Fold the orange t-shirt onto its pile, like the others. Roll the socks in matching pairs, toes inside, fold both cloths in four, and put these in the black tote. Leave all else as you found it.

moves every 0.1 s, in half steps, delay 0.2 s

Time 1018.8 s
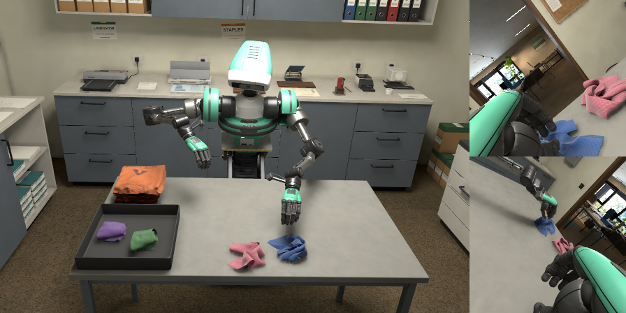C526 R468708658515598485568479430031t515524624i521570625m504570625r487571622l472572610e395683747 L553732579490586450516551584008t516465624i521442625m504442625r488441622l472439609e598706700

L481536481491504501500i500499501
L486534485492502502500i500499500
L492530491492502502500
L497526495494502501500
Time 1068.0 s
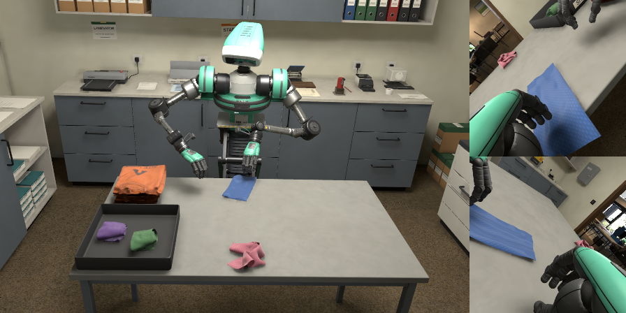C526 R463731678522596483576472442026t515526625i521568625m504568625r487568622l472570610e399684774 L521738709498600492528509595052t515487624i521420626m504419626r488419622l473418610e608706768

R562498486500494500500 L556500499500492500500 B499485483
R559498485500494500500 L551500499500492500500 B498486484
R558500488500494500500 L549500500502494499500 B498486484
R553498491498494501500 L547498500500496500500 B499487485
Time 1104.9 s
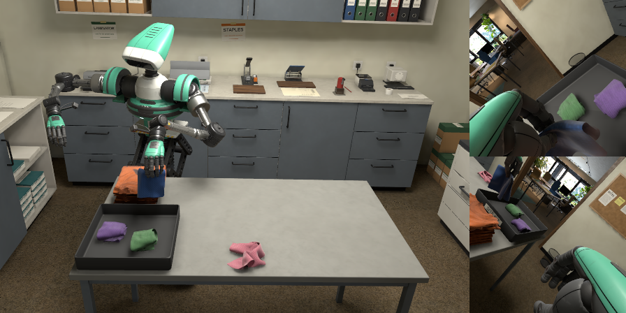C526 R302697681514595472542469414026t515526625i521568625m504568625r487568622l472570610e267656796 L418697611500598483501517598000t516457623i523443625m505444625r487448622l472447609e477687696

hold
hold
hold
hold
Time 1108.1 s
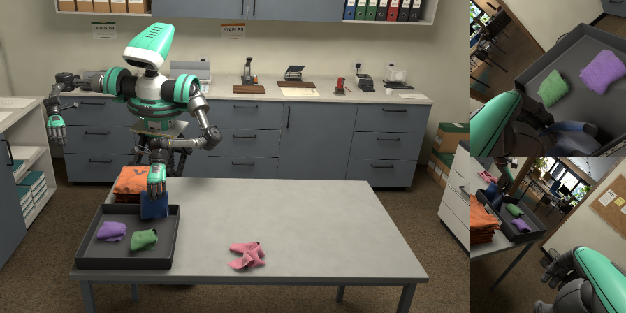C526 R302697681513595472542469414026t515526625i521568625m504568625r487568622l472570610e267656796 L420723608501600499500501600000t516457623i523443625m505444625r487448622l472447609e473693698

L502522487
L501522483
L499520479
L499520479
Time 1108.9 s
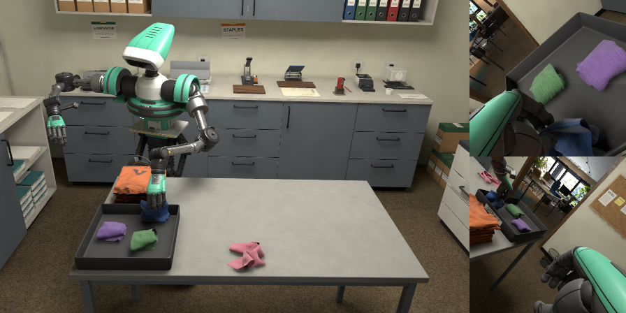C526 R302697681513595472542469414026t515526625i521568625m504568625r487568622l472570610e267656796 L420732603500600501500499600000t516457623i523443625m505444625r487448622l472447609e469694696

L501520476502500499500
L501520476
L500520477503500501500
L500518477
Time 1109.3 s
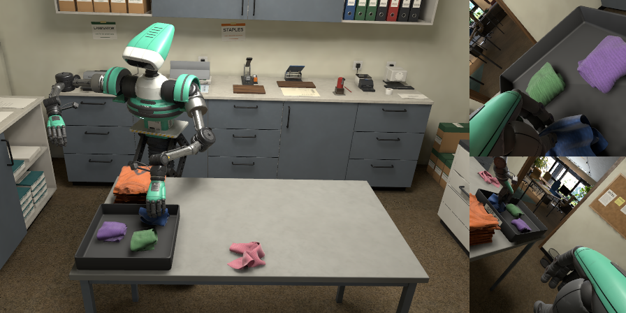C526 R302697681513595472542469414026t515526625i521568625m504568625r487568622l472570610e267656796 L420736598500600503500497600000t516457623i523443625m505444625r487448622l472447609e464693694

L501518478
L501518478502500499500
L502518480
L499514479503500501500
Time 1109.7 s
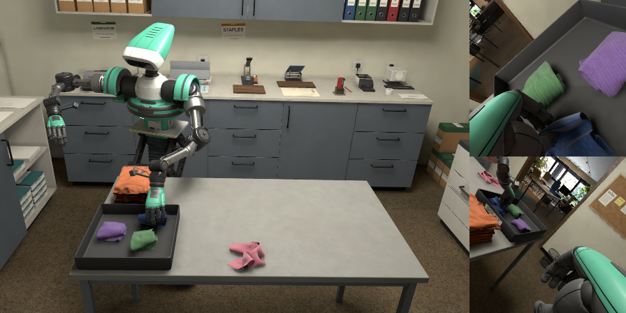C526 R302697681513595472542469414026t515526625i521568625m504568625r487568622l472570610e267656796 L420741593500600504501496600000t516457623i523443625m505444625r487448622l472447609e458691691

L501512486
L501508490
L501504494500500500500
hold
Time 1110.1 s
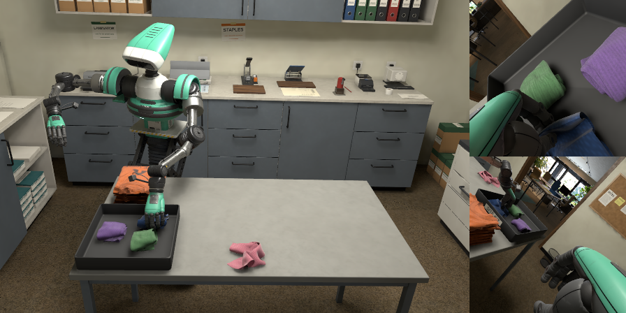C526 R302697681513595472542469414026t515526625i521568625m504568625r487568622l472570610e267656796 L421744589500600507501493600000t516457622i523442625m505444625r487448622l472447609e452688689

hold
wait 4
L503500501
hold
hold
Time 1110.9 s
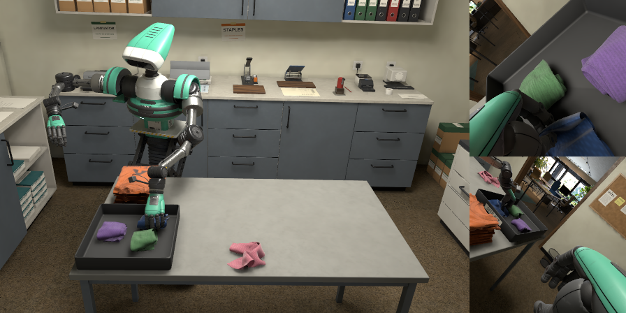C526 R302697681513595472542469414026t515526625i521568625m504568625r487568622l472570610e267656796 L421745588500600507501493600000t516457622i523442625m505444625r487448622l472447609e451687688

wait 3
L500500500
hold
hold
L499500498t503476488i497516493
L499500498497500499500t501486494i497511496m500505498r500498500l500497500
L500498496496500500500t500501500i498503499m500499500r500494500l500494500
L500500493496500500500t500509502i499499500m500497500r500493500l500493500
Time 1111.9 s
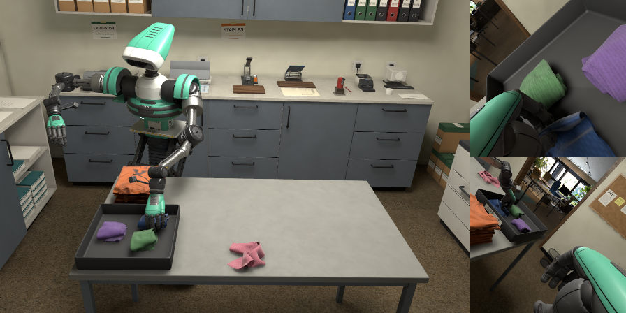C526 R302697681513595472542469414026t515526625i521568625m504568625r487568622l472570610e267656796 L421745588500600507501493600000t516456622i523442625m505444625r487448622l472447609e451687688

L498498489493500500500t500514502i500495500m500492500r500492500l500491500
L498498489493500500500t500510502i500497500m499496500r500497500l500496500
L500498488493500500500t500509501i500494500m500494500r500493500l500493500
L501496486491500501500t500502500i500498500m500499500r500497500l500497500
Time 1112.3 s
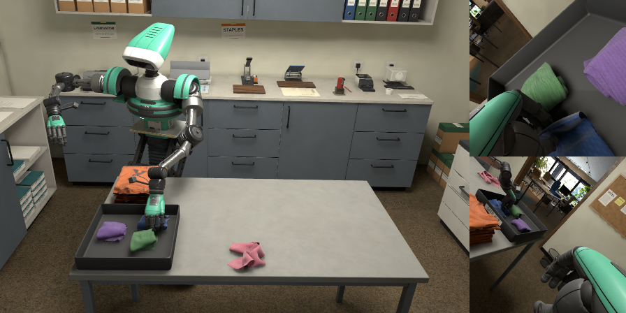C526 R302697681513595472542469414026t515526625i521568625m504568625r487568622l472570610e267656796 L421745586500600503501497600008t515464624i521441625m504440625r487441622l472439609e451688688

L500494484487500501500t500504500i500496500m500496500r500495500l500495500
L500490484484500500500t500502500i500497500r500497500
L502486487486500499500
L502482492490500499500
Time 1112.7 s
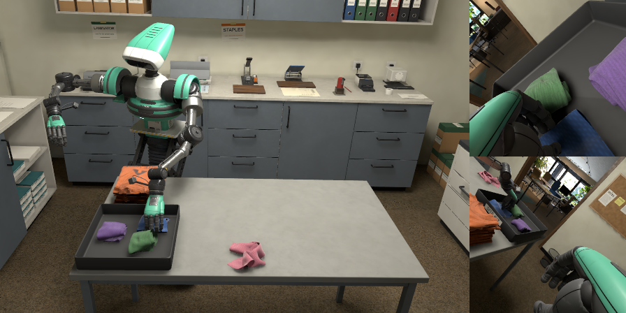C526 R302697681513595472542469414026t515526625i521568625m504568625r487568622l472570610e267656796 L421744582500600495501505600022t515472625i521435625m504435625r487435622l472432609e451688689

L500480496493500500500
L499480498496500500500
L500482500
L502486499497498499500
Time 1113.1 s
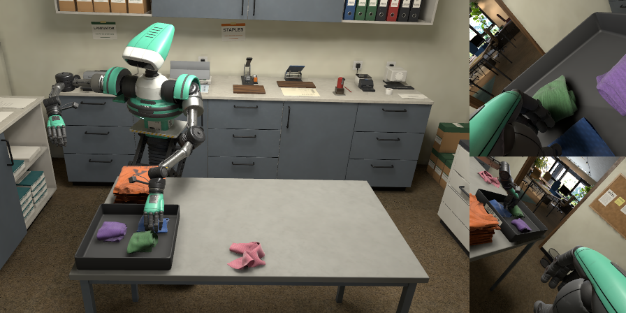C526 R302697681513595472542469414026t515526625i521568625m504568625r487568622l472570610e267656796 L421740580500599487501513599024t515473625i521433625m504433625r487433622l472431609e453689689

hold
L500498500500500500500
hold
L500498500
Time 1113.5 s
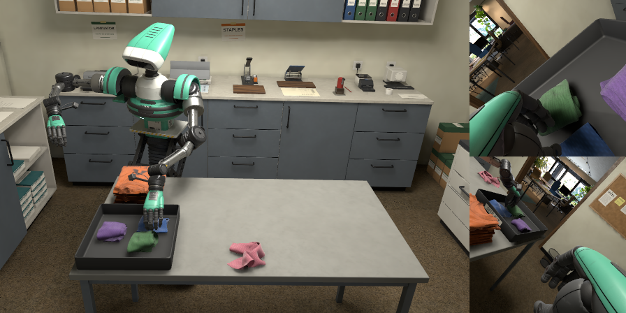C526 R302697681513595472542469414026t515526625i521568625m504568625r487568622l472570610e267656796 L421738580500599486500514599024t515473625i521433625m504433625r487433622l472431609e454689689

hold
L501496502i500501500
L500480504e516494500
L501460509t500499500i500502500m500502500r500502500l500501500
L500440516
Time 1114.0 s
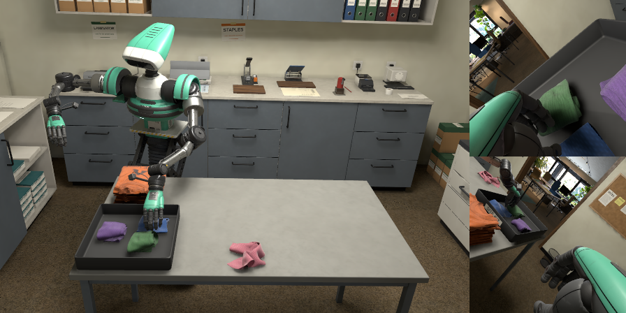C526 R302697681513595472542469414026t515526625i521568625m504568625r487568622l472570610e267656796 L421737580500599486500514599024t515473625i521433625m504433625r487433622l472431609e454689689

L501430521t500497500i500502500m500502500r500502500l500502500
L503428528500504500500t500495499
L505432535497508499500t500497500i500502500m500502500r500502500l501503500
L510438539496510500500t500497499m500501500
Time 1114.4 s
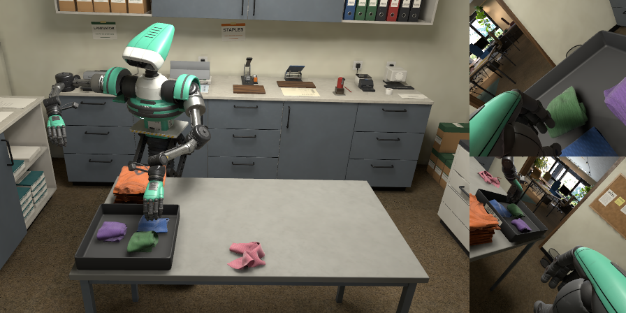C526 R302697681514595472542469414026t515526625i521568625m504568625r487568622l472570610e267656796 L421726583500599486500514599021t515472625i521435625m504435625r487435622l472432609e460687690

L516438544496512500500t500493498i500504499m500502499r500503500l500503500
L521442553498512501500t500499500i500501500m500501500
L526444557498512501500t500496499i500503499m500501500r500502500l500502500
L530450564496512500500t500503501i500500501
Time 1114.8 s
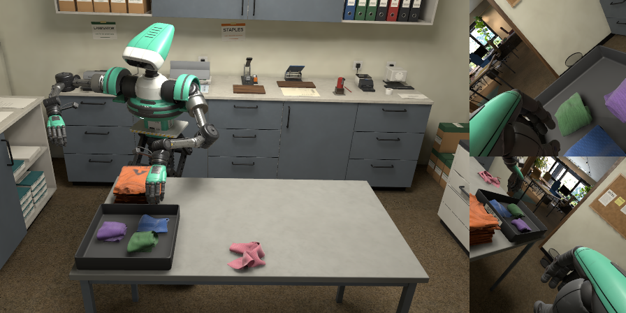C526 R302697681514595472542469414026t515526625i521568625m504568625r487568622l472570610e267656796 L423712591499598483507517598014t515466624i521438625m504437625r487437622l473435609e471687693

L534454566496510500500t500499500i500501500r500502500l500501500e571482539
L527466556498508501500t501493498i500504499m500502499r500501500l500501500
L520476540500506500500t500501500i500501500m500499500
L511490522t500495499i500504499m500501500
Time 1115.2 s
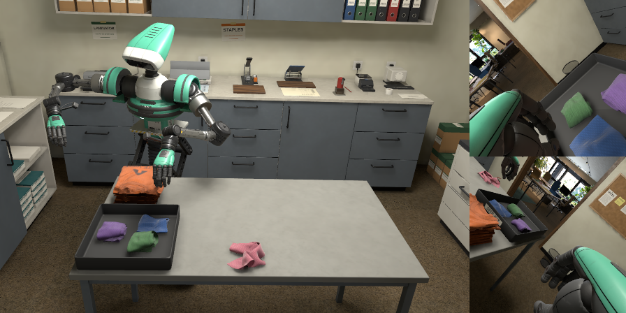C526 R302697681514595472542469414026t515526625i521568625m504568625r487568622l472570610e267656796 L429701604498598479515521597012t515466624i521439625m504438625r487439622l472437609e485685700

Lt499504502i500499501m500501501
Lt500500501i500501500m500501500
Lt501494498i500503499m500502499
Lt500502500i500499500m500501500 B500501500
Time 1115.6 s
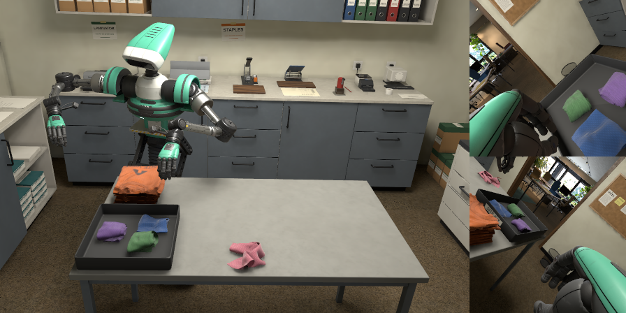C526 R302697681514595472542469414026t515526625i521568625m504568625r487568622l472570610e267656796 L431698610497598479517521596006t515462623i521443625m504439625r487440622l472438609e491683704

B498504497
B495509491
B492516484
B489522479
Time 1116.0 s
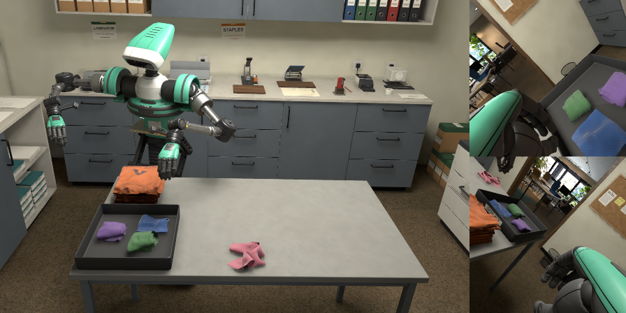C526 R302697682514595472541469414026t515526625i521568625m504568625r487568622l472570610e269656798 L431698609497598480518521596009t515464624i521441625m504440625r487440622l472438609e491683703

B486528473
B483534468
B482539463
B480542460
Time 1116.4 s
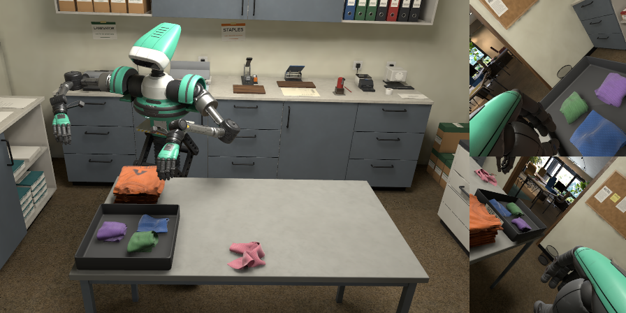C526 R307697690511595471535469412026t515526625i521568625m504568625r487568622l472570610e284656810 L431698609496598480524521595010t515465624i521441625m504440625r487440622l472438609e498683698

B479544458
B478546456
B478547455
B478547454
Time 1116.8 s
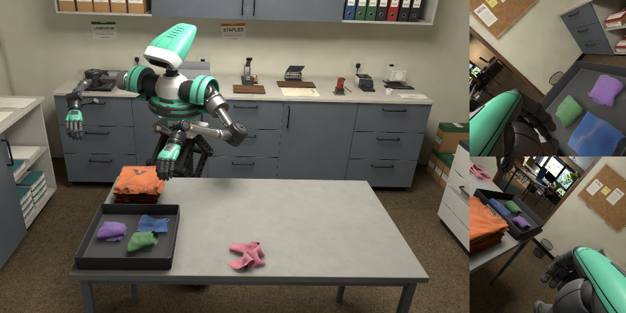C526 R316697703508595470525469408026t515526625i521568625m504568625r487568622l472570610e302656822 L431698609494598480534521592010t515465624i521441625m504440625r487440622l472438609e506683691

B479546456
B479544458
B480541461
B482537464
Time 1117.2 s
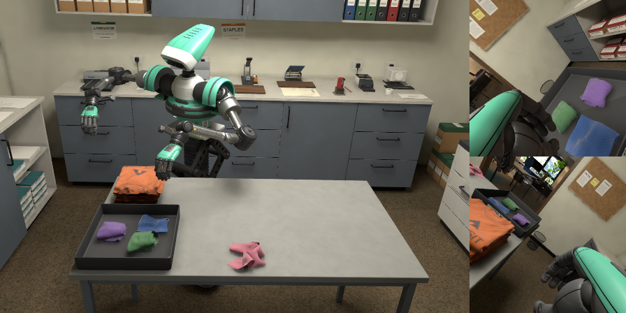C526 R329697717504595469513469406026t515526625i521568625m504568625r487568622l472570610e331656837 L430698609491598481546521586010t515465624i521441625m504440625r487440622l472438609e515683679

B485532469
B487526475
B490520480
B493514486
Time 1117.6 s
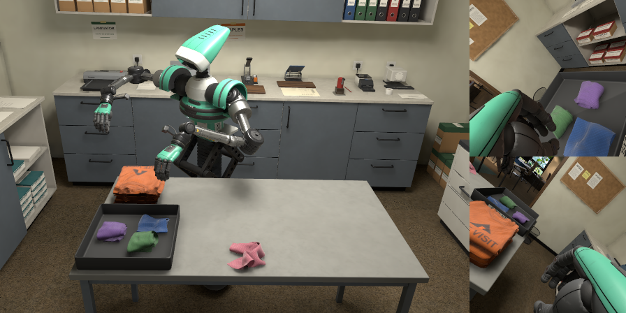C526 R342696728500595469502469405026t515526625i521568625m504568625r487568622l472570610e360656847 L430698608488598483556521580010t515465624i521441625m504440625r487440622l472438609e523683668

B496508493
hold
hold
hold
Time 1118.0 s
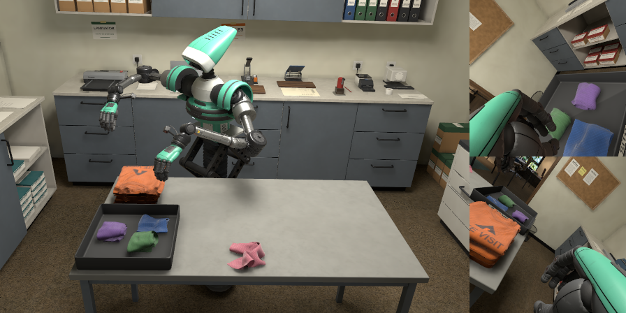C526 R346696730499595469498469405026t515526625i521568625m504568625r487568622l472570610e366656849 L429698608488598483559521578010t515465624i521441625m504440625r487440622l472438609e524683665

hold
hold
hold
hold
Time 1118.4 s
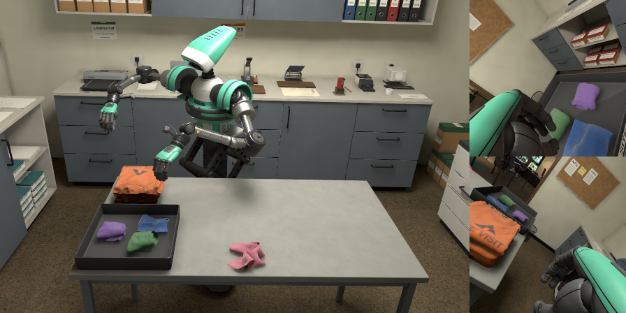C526 R345697731500595469498469405026t515526625i521568625m504568625r487568622l472570610e366656849 L429698608488598483559521578010t515465624i521441625m504440625r487440622l472438609e524683665

hold
hold
R500512500e499510498 L500512500e494520501
R500530500e497524499 L500530500e489548502
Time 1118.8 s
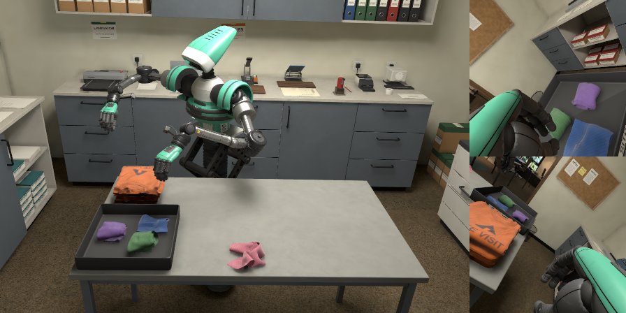C526 R346697730499595469498469405026t515526625i521568625m504568625r487568622l472570610e366656849 L429698608488598483559521578010t515465624i521441625m504440625r487440622l472438609e524683665

R499546498502500499500e496536498 L499550498502500499500e487568501
R499552498e496536498 L501556497e489572502
R499552498e497532499 L499552498e492568502
R501544502e497526499 L501542502e493560500
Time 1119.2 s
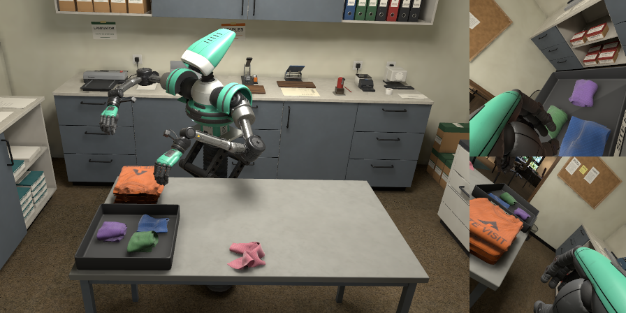C526 R346704730500595470498470405026t515526625i521568625m504568625r487568622l472570610e366663849 L429706608489598484559520578010t515465624i521441625m504440625r487440622l472438609e522696666

R501536502e500520500 L501534502e492558498
R501524502e501514502 L501524502e488556496
R501508502498500501500e504506502 L500508500498500501500e489540497
R500496500e504498502 L500496500e493516500
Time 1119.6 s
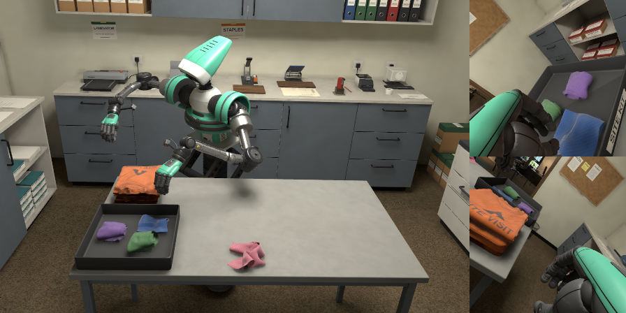C526 R346713730500595470498470405026t515526625i521568625m504568625r487568622l472570610e365667849 L429715608488598484559520578010t515465624i521441625m504440625r487440622l472438609e521706666

hold
hold
hold
L520502495500496500500
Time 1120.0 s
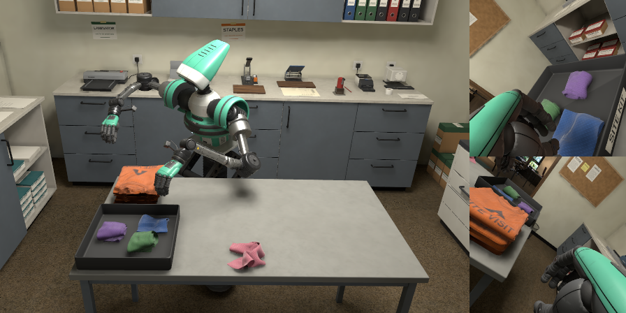C526 R346714730499595469498469405026t515526625i521568625m504568625r487568622l472570610e366667849 L429715608488598483559521578010t515465624i521441625m504440625r487440622l472438609e519711666

L542502488498494501500
L567502483497490502500
L582502480497488502500
L588502479496486500500m500501500
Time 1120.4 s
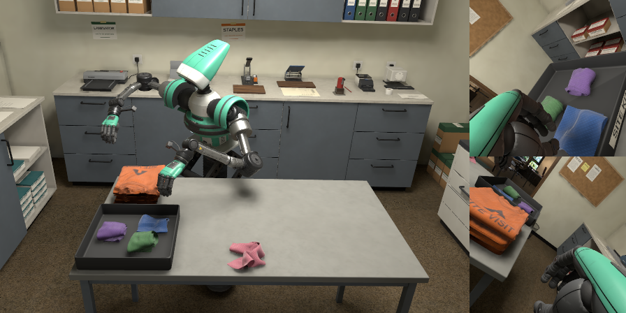C526 R345714730499595469498469405026t515526625i521568625m504568625r487568622l472570610e366667849 L435716606488598482556522580010t515465624i521441625m504440625r487440622l472438609e526710668

L587504477496486500500
L585504478496488500500
L587504477497488502500
L587502477497486502500
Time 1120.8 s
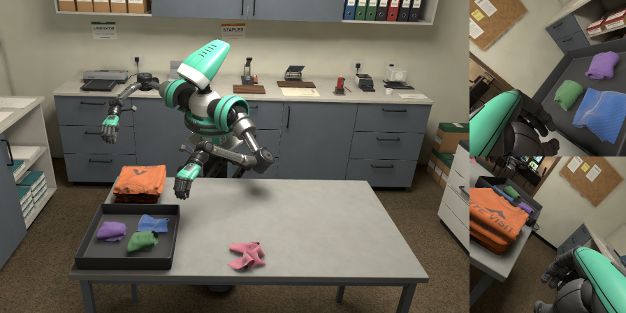C526 R346714730499595469498469405026t515526625i521568625m504568625r487568622l472570610e366667849 L453716601489597477548526584010t515465624i521441625m504441625r487440622l472438609e541707674

L587504477496486500500t500501500i500499500r500501500
L587504477496486500500t500497499i500502499m500501499
L587504477497486499500t500500501i500501500m500500501
L587502477497486499500t500497500i500501500m500501500
